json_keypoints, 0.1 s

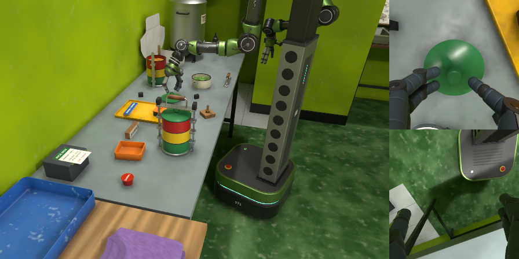R 146 -293 913, 0 0 -100, 0 100 0, 126, tips 0 -75 146, 12 74 147, -12 74 147. L 416 413 861, 0 0 -100, 30 95 0, 41, tips 0 30 145, 12 -29 147, -12 -28 146. Base. Camera -547 1665 1566, 46 -72 -52, -83 -56 3
{"right": {"points": [146.2, -293.1, 1032.7, 146.1, -366.2, 912.7, 146.2, -220.1, 912.7], "thumb": [0.0, -75.3, 145.5], "index": [11.5, 74.1, 146.6], "middle": [-11.5, 74.3, 146.7]}, "left": {"points": [416.0, 413.3, 981.3, 425.3, 442.4, 861.3, 406.8, 384.2, 861.3], "thumb": [0.0, 29.6, 145.1], "index": [11.5, -28.7, 146.7], "middle": [-11.5, -28.5, 146.5]}, "base": [0.0, 0.0, 0.000]}

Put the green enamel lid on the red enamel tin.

{"right": {"points": [146.8, -293.2, 1032.7, 146.6, -366.1, 912.6, 146.7, -220.0, 912.8], "thumb": [0.0, -75.2, 145.5], "index": [11.5, 73.2, 146.8], "middle": [-11.5, 74.2, 146.8]}, "left": {"points": [419.4, 412.9, 959.8, 429.0, 442.2, 839.8, 410.4, 383.5, 839.8], "thumb": [0.0, 29.9, 145.2], "index": [11.5, -29.1, 146.7], "middle": [-11.5, -29.4, 146.6]}, "base": [0.1, 0.0, 0.000]}
